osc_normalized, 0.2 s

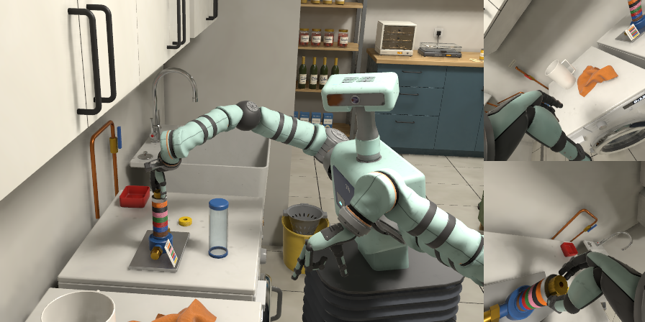R 635 -126 198, 0 0 -100, 33 -95 0, 38, tips 13 14 104, 20 64 105, 6 65 105. L 337 449 267, 0 0 -100, -100 0 0, 61, tips 13 10 103, 13 -89 104, 5 -37 63. Base. Camera 642 1286 832, -16 -92 -36, -99 16 2

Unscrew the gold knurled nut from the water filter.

[0.000, 0.000, 0.000, 0.000, 0.000, 0.000, 0.28, 0.000, 0.009, 0.000, 0.000, -0.017, 0.000, 0.000, -0.013, 0.000, 0.000, 0.000, 0.000, 0.000, 0.000, 0.000, -0.50, 0.000, 0.000, 0.000, 0.000, 0.000, 0.000, 0.000, 0.000, 0.000, 0.000, 0.000, 0.000]
